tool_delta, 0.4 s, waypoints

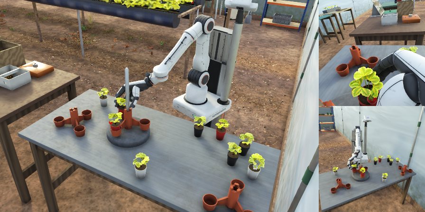R -174 840 1320, -33 74 -58, -87 0 50, 62, tips 21 25 177, 34 108 178, 9 108 178, -14 57 91, -30 56 83. Base. Camera 967, 2 53 85, 100 -4 0

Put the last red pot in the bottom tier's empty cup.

R493500476500500500508t500496500i500504500m500504500r500500503l500499502 B500500500
